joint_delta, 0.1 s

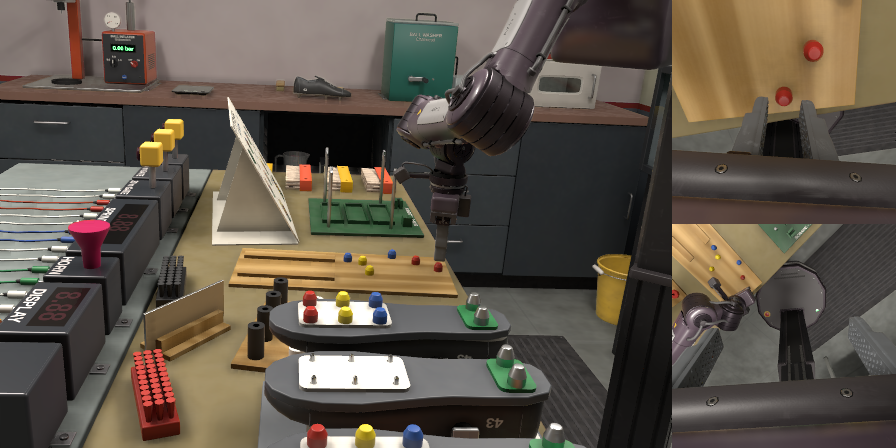R joints 148 11 -101 97 -84 56 174, 376 23 589, 0 0 -100, 0 -100 0, 110. L joints 2 43 -44 111 -72 -58 145, 268 181 47, 0 0 -100, 40 -92 0, 27. Torso joints 937. Base. Camera -238 1269 487, 54 -78 -32, -81 -58 5

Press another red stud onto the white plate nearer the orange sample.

L495502489480552503454500 B500500500
